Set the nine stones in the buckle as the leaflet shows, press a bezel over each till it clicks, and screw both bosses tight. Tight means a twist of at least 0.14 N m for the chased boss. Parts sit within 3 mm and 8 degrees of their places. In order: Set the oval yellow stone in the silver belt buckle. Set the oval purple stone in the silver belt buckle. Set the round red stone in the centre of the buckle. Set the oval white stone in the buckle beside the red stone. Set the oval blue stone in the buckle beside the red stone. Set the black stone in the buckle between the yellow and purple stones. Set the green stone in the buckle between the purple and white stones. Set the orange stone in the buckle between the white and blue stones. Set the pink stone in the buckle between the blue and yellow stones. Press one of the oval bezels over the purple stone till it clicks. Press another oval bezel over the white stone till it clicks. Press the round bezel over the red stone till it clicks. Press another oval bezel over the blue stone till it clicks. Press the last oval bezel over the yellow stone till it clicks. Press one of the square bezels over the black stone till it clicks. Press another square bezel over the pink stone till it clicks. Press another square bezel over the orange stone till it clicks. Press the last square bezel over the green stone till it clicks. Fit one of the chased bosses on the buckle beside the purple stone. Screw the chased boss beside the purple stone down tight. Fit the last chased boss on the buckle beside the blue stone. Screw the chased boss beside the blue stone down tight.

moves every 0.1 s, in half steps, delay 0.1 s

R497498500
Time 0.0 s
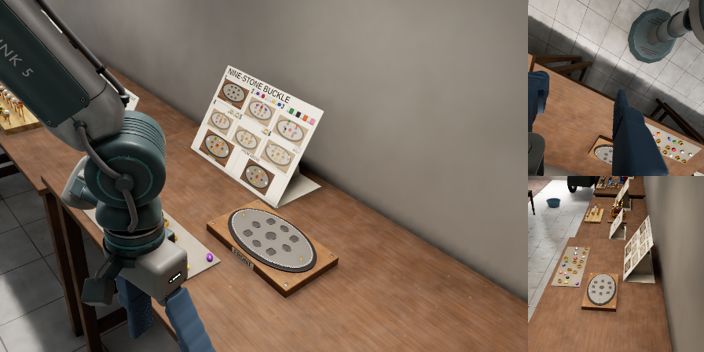C533 R465624348500600500419500559090e403487337

B502497500
B509491500
R498498499 B518482500
B526473500
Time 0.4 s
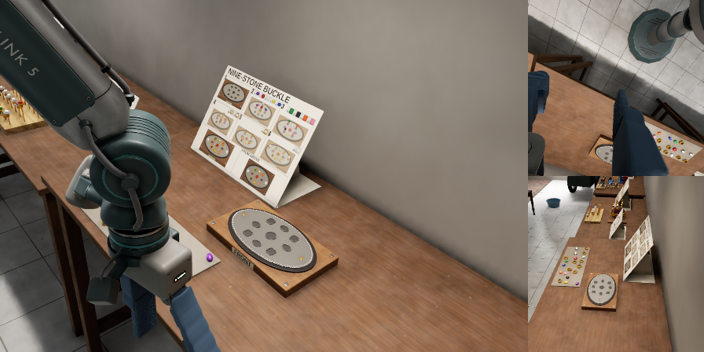C533 R466623348501600500419500559090e405488337

B533465501
B540459501
B544454501
B546452501
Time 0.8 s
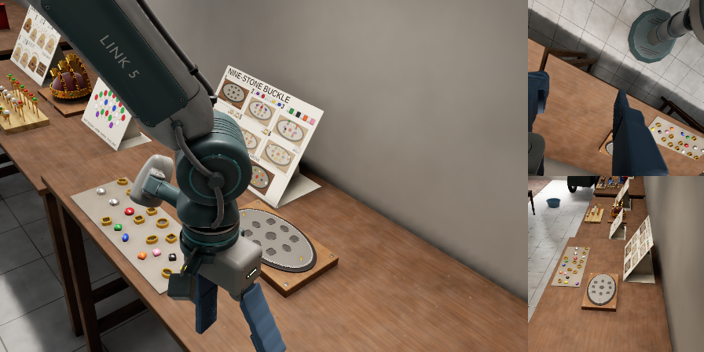C533 R489624351500600500419500559090e424488340

B546452501
B544454500
B540458500
B535463501
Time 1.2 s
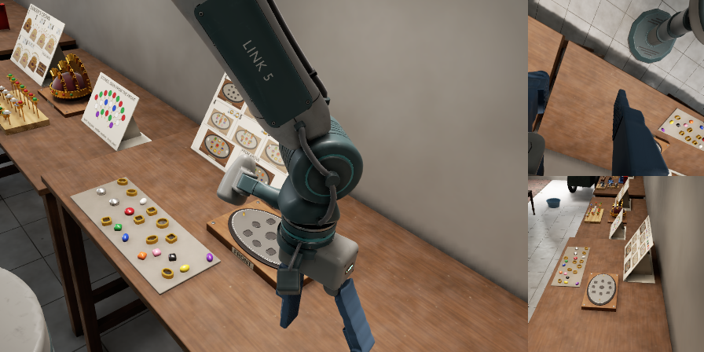C533 R513624354500600500419500559090e451487343

B528470501
R496496499 B520479500
B511489500
hold
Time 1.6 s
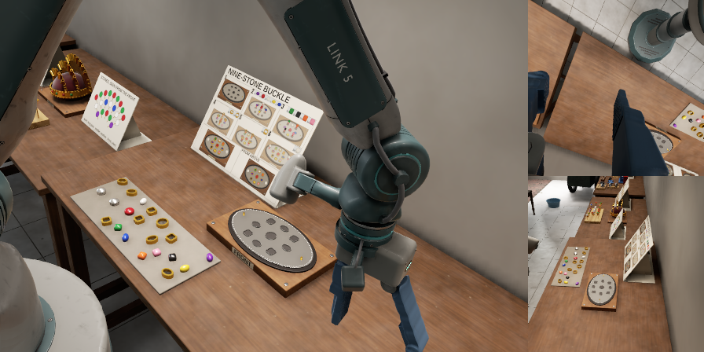C533 R531624357500600500419500559090e468487345

hold
hold
hold
hold
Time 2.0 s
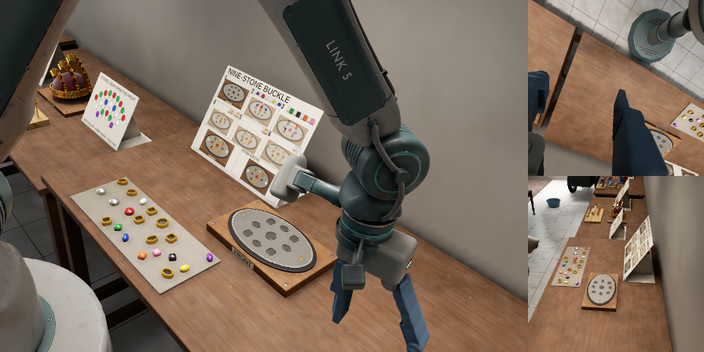C533 R531623357500600500419500559090e469487346

hold
hold
hold
hold
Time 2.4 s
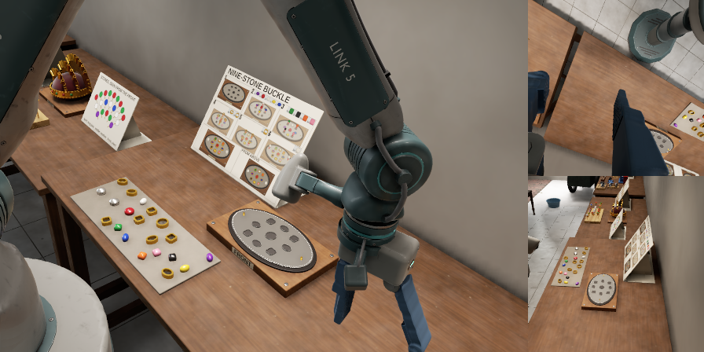C533 R531624357500600500419500559090e469487346

hold
R498496499e496508499
Re491512499
Re488514499
Re488514499
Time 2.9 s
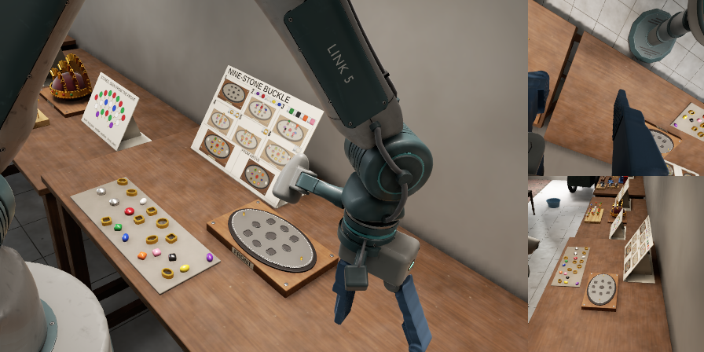C533 R531624357500600500419500559090e468489345

Re487516498
Re484520498
R497496500e482522497
Re482524497
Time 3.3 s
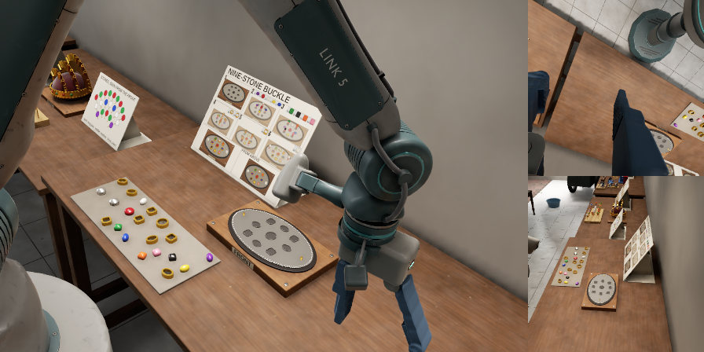C533 R531624357500600500419500559090e465492345

Re481526496
Re478528497
Re478532497
Re478534497
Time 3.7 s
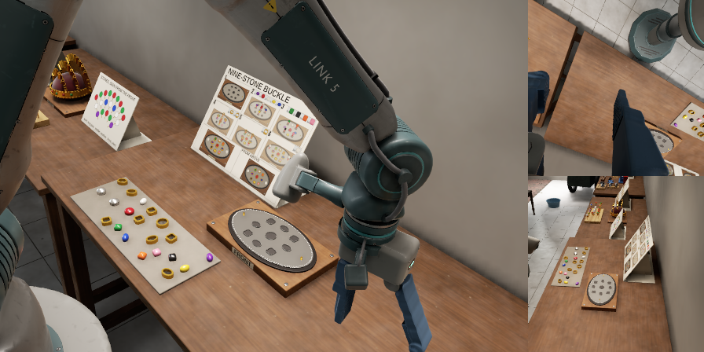C533 R531623357500600500419500559090e460497344

Re478534497
Re480534498
Re481534496
Re482536497
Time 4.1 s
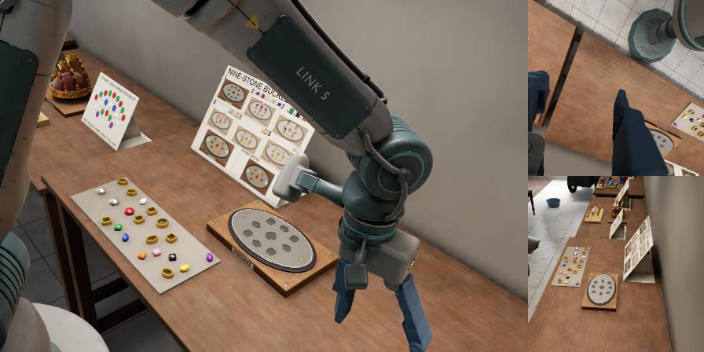C533 R531623357500600500419500559090e455503343

Re482536497
Re482536497
Re484536498
Re485536497
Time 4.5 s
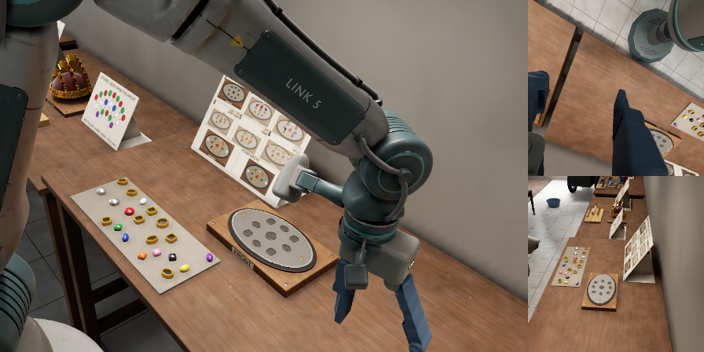C533 R531623357500600500419500559090e450511342

Re487538498
R497498500e487538498
Re487538498
Re488538499
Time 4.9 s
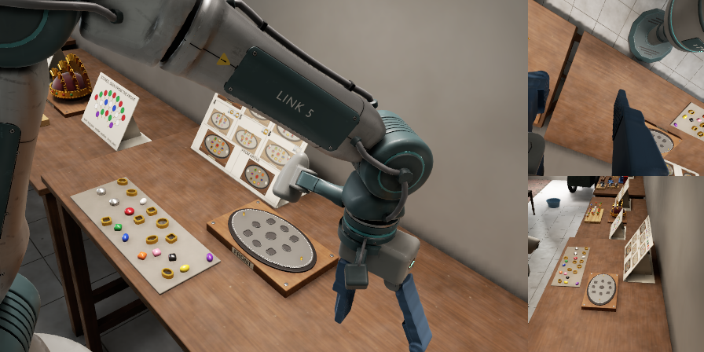C533 R531623357500600500419500559090e447518342

Re490538497
R498498499e490538497
R498500499e491540499
Re491540499
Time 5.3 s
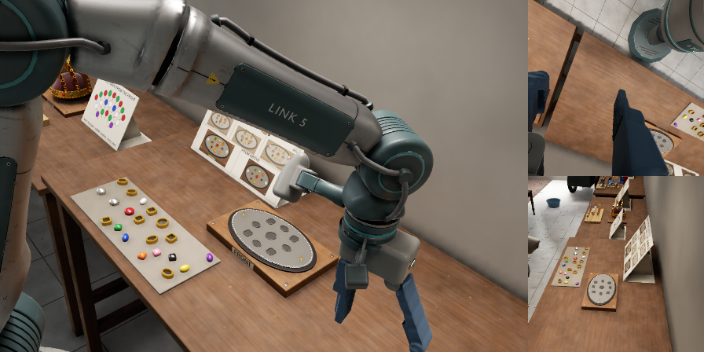C533 R531623357500600500419500559090e443526341

Re493532500
Re496524499
Re497520500
hold
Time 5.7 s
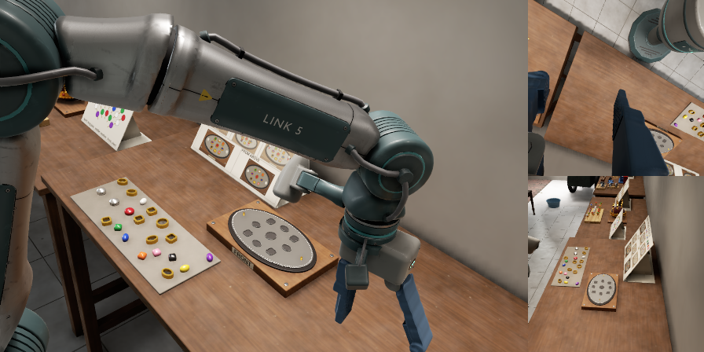C533 R531623357500600500419500559090e441532341

Re500512500
R497500500
hold
hold
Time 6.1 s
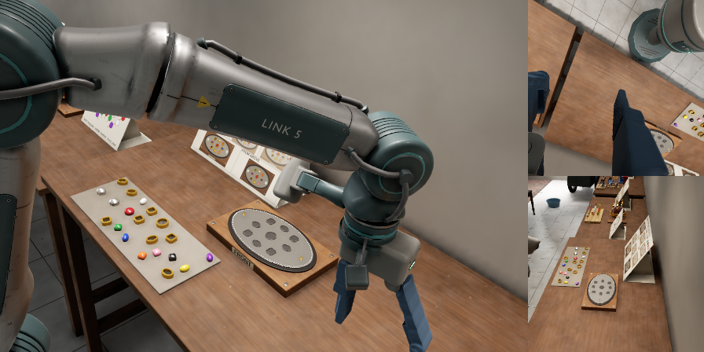C533 R531624357500600500419500559090e441535341

hold
R485502514500500500460
R471506531500498500460
R453512555500496500460
R440518573502492501460
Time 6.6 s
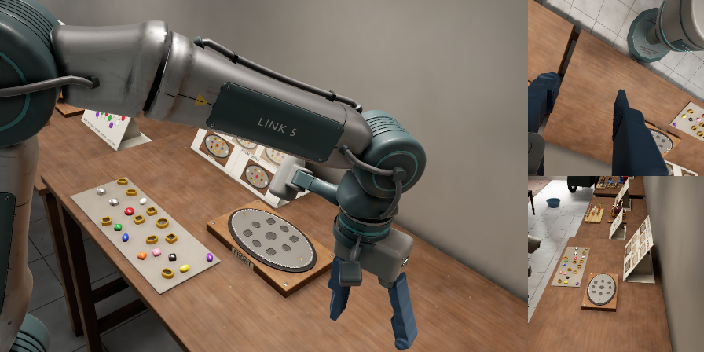C533 R529625360500600500419500558069e439535341

R428524586503488502500
R425528591503486502500
R424530593504482505500
R424532593504480505500
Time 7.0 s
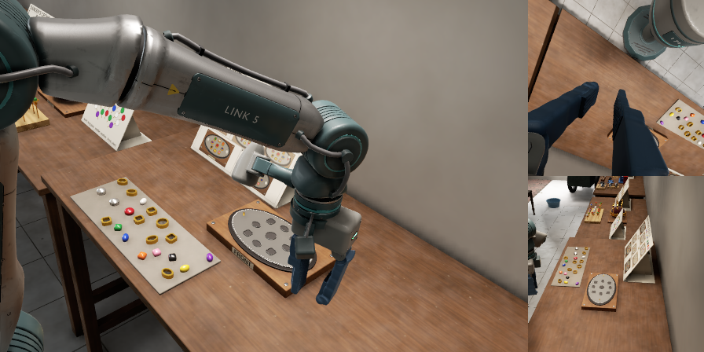C533 R516630377499600500415499552029e433534343

R425534591504476505500
R425534591505476506500
R425536591504474508500
R425540591504472508500
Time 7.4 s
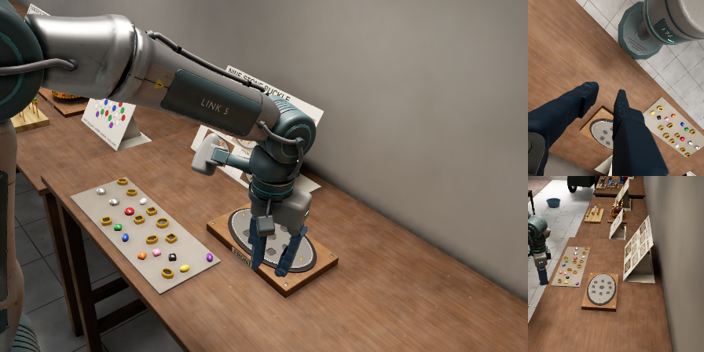C533 R501637397496600501408496538029e432534347

R425542591504470508500
R426542590504470508500
R427544588503470510500
R430548588503470510500
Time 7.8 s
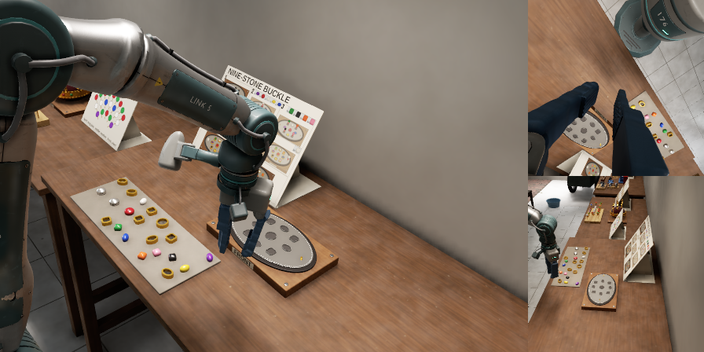C533 R486646416491600501402491518029e435535355

R431554586503468510500
R432558584503468510500
R435562581503468510500
R438568576501470508500
